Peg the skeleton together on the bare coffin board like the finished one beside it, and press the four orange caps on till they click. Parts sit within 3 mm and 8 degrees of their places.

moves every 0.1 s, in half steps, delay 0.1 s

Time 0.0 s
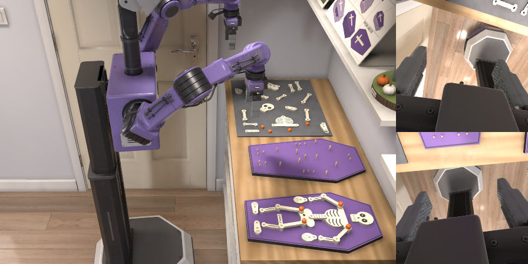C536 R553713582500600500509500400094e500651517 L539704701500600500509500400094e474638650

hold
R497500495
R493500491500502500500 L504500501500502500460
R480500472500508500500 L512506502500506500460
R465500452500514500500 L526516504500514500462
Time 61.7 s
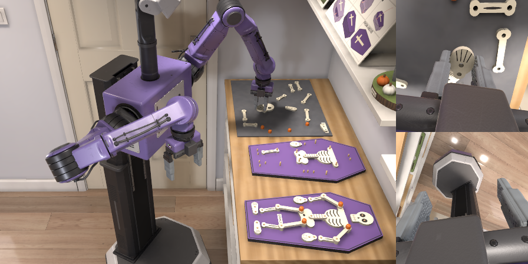C536 R492713497500600500422500437094e416680468 L575767661500600501405500532033e534642638

L552500342498560499500
L552500342498560499500
L552500342498560499500
L552500342498560499500e510526444
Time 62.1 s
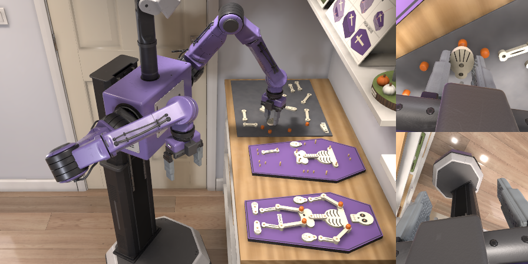C536 R492713497500600500422500437094e416680468 L584767633500600501423499564033e534644626

L552500342498560499500e512532445
L552498342497560501500e516538446
L552498342497560501500e519542449
L554498343496558499500e524548451
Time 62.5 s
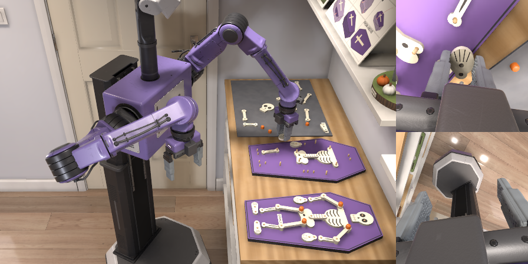C536 R492713497500600500422500437094e416680468 L592767606500600501451499587033e536649616

L553500345496558499500e527554455
L550502352496556499500e529562455
L543508371498550499500e529564462
L535514394498540499500
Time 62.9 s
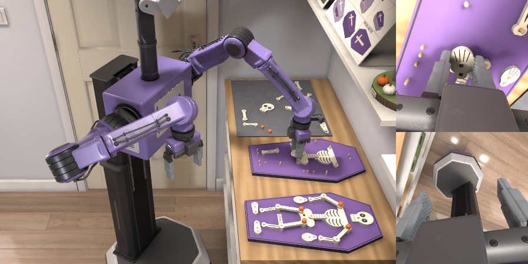C536 R492713497500600500422500437094e416680468 L602767577499600501488499599033e541662605

L524514430498526499500
L515510459498516499500
L510506484
L504504495
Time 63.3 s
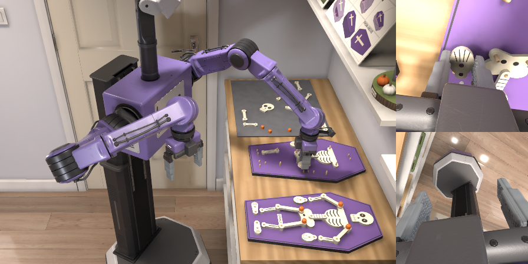C536 R492713497500600500422500437094e416680468 L605770567499600501501499600033e544668602

hold
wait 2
L502500501
hold
L500502500500502500500
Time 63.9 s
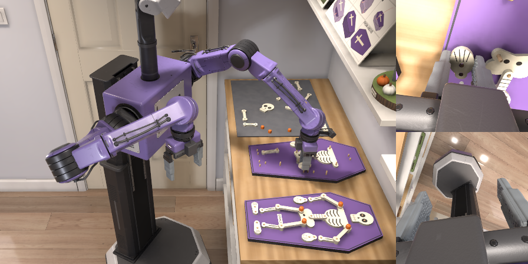C536 R492713497500600500422500437094e416680468 L605770567500600500501500600033e545669602

L500506500500510500500
L499510502500520500500
L499512502498524499500
L499514502498520499500
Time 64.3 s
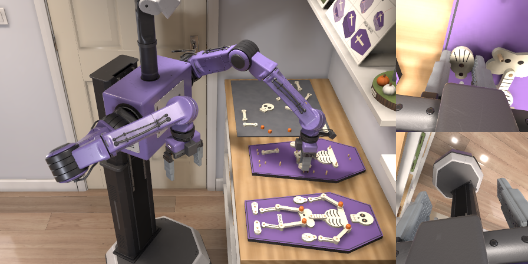C536 R492713497500600500422500437094e416680468 L605771567500600500506500600033e545669602

L500518500
L500520500
L500520500
L500518500
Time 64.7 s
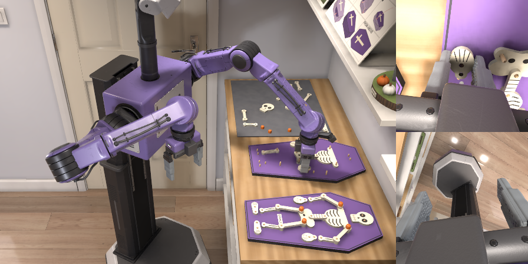C536 R492713497500600500422500437094e416680468 L605774567500600499515501599033e547671603

L500518500
L500516500
L499512502
hold
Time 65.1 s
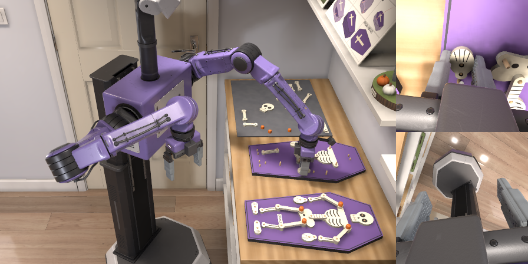C536 R492713497500600500422500437094e416680468 L605777567500600499515501599033e547672602

L500502500
hold
hold
L500502500500500500510
L500502500500500500508
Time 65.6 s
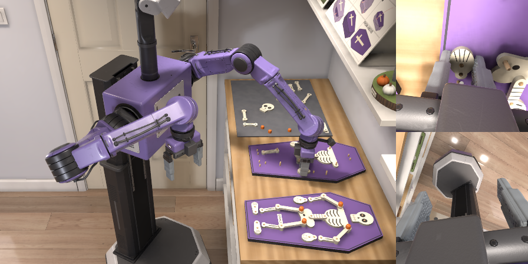C536 R492713497500600500422500437094e416680468 L605778567500600500515500599038e547673602

L500500500
L500492500
L500480500
L499460502
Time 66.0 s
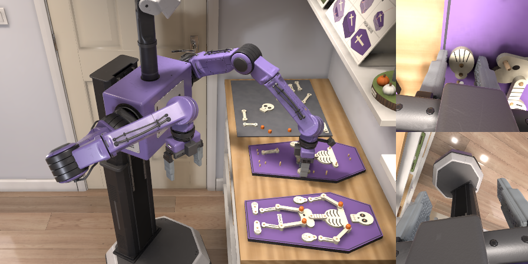C536 R492713497500600500422500437094e416680468 L605777567500600500515500599041e547673602

L500444506500496500486
L501444522500484500500e480462508
L501456539500468500500e479462509
L500476564502448501500
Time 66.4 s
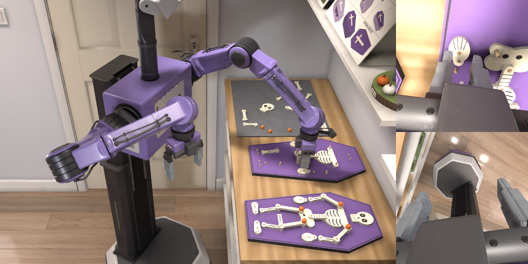C536 R492713497500600500422500437094e416680468 L605769569500600499510501600027e545667604

L500488585502430501500
L502498603502418501500
L502500611500412500500
L501500613500408500500e494476521
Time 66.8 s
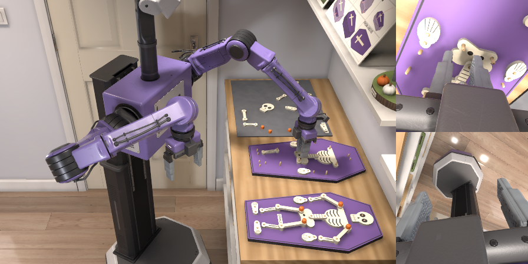C536 R492713497500600500422500437094e416680468 L605767584500600500467500595027e543661607

L501500613500408500500e495480519
L503500614500408500500e498486518
L501500613500408500500e503490520
L503500614500408500500e505492521
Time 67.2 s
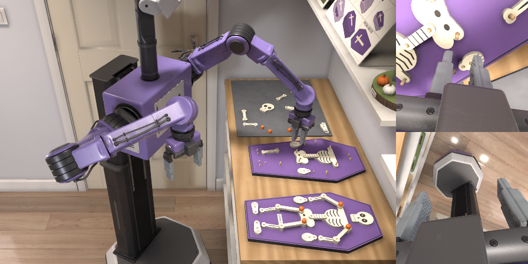C536 R492713497500600500422500437094e416680468 L606767604500600500422501562027e542657611

L501500613500408500500e509494522
L500500615501408503500e511498523
L500500615501408503500e514502524
L500500615502408501500e516504525
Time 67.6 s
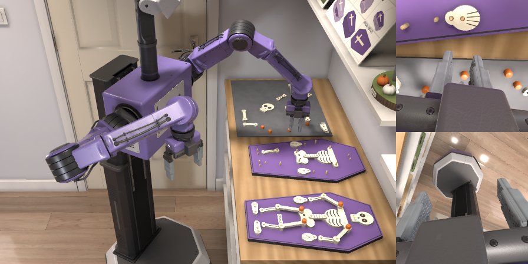C536 R492713497500600500422500437094e416680468 L606767625500600499400500509027e543656615

L501500613500408500500e518506526
L501500613500408500500
L501500613500408500500
L503500614502408501500
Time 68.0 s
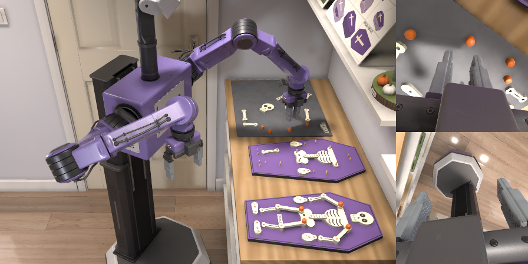C536 R492713497500600500422500437094e416680468 L606767647500600499415500448027e547657622

L501500613502408501500
L501500613500408500500e528522534
L501500613500408500500
L500500615500408500500
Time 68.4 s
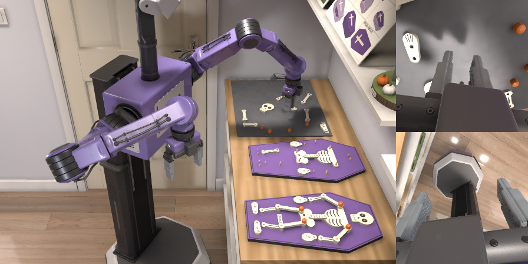C536 R492713497500600500422500437094e416680468 L606767665500600499450499413027e551660627

L503500614502408501500
L501500613502406501500
L501502613501406498500e526534552
L501506613501408498500
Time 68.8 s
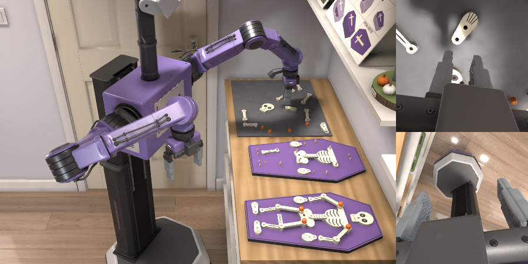C536 R492713497500600500422500437094e416680468 L607767685499600500505500400027e556664636

L500512609501412498500
L501522594500424500500
L500532575500438500500
L501530549502460501500
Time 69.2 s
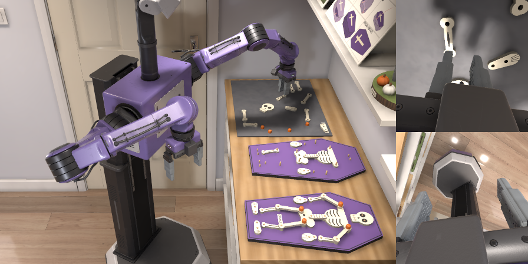C536 R492713497500600500422500437094e416680468 L607769703500600499554499416027e560671647

L500520528503478499500
L500510511501490498500
hold
hold
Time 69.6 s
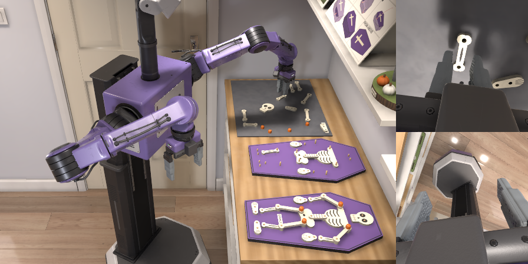C536 R492713497500600500422500437094e416680468 L607773709500600500566500425027e562676652

hold
hold
L501508498
L499516497
L499526497
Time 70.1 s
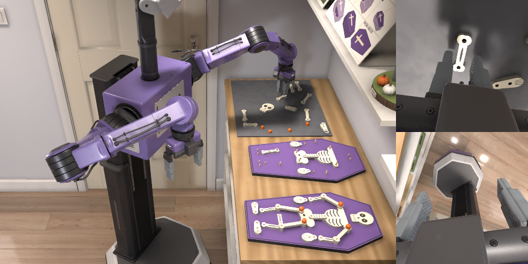C536 R492713497500600500422500437094e416680468 L607773709500600500566499425027e562676652

L498530499e507520498
L500528500
L500522500
L500512500
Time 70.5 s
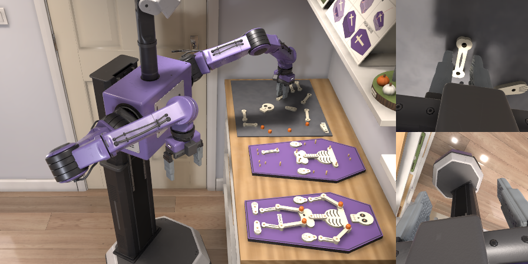C536 R492713497500600500422500437094e416680468 L607778708500600500566499425027e563679652

L498506499500498500473
hold
hold
hold
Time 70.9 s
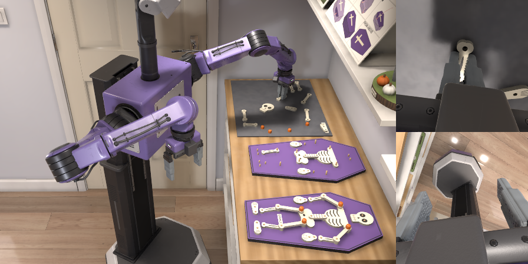C536 R492713497500600500422500437094e416680468 L607780708500600500566499425011e563680652

L500500500
L500494500
L501482498500502500500
L502458490
L503438474500504500500
L509434441500510500500
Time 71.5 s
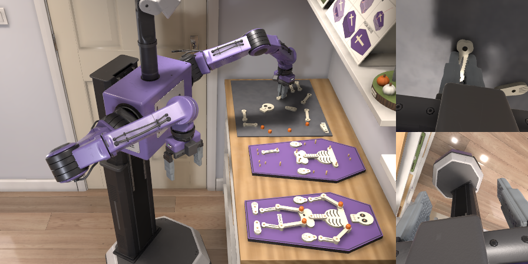C536 R492713497500600500422500437094e416680468 L607777708500600500566499425011e562678651

L512446409502514501500
L519466373501520503500e485466409
L523484351499522502500e482478399
L526496337499526502500e479486401
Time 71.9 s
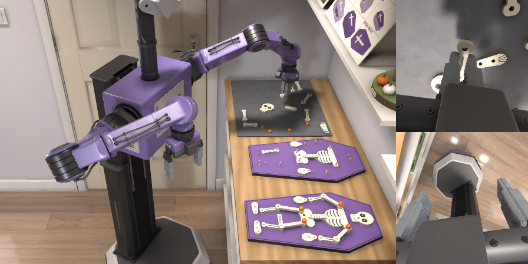C536 R492713497500600500422500437094e416680468 L609767694501600501560500420011e559670640

L525502334498526499500e475490406
L525500332498526499500
L524500332498526499500
L526500332499526502500
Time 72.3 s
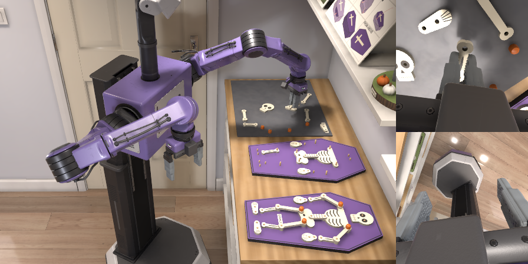C536 R492713497500600500422500437094e416680468 L614767665501600500547500412011e555668623

L525500334499526502500e473512428
L526502337499526502500e476520433
L524504343498524499500e477522440
L521510363498522499500
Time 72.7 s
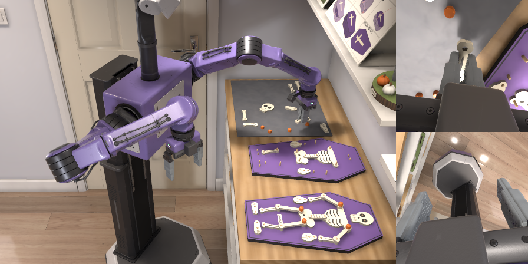C536 R492713497500600500422500437094e416680468 L618767635500600501532501405011e550669610

L516514388498518499500
L510514427
L506512460498506499500
L504510484
